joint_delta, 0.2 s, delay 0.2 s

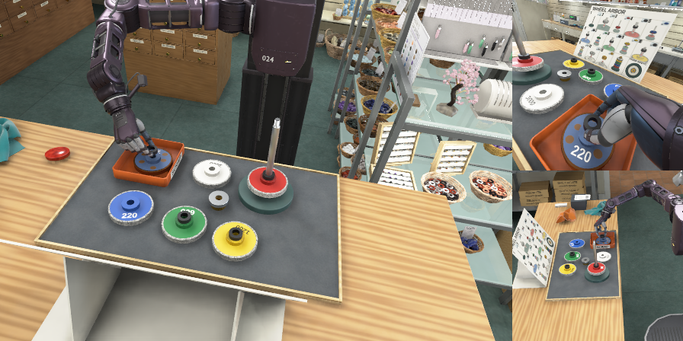R joints 92 73 -107 91 127 -39 -8, 503 -277 67, -14 50 -86, 96 26 0, 15, tips 13 18 105, 13 54 106, 6 37 56, -8 34 51, -18 33 46. Torso joints 654. Base. Camera 1192 36 661, -75 -4 -66, -14 99 10

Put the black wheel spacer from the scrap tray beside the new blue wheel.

R541483469512394558687486t501512497i502487496m500501496r500501497l500501497 B500500500
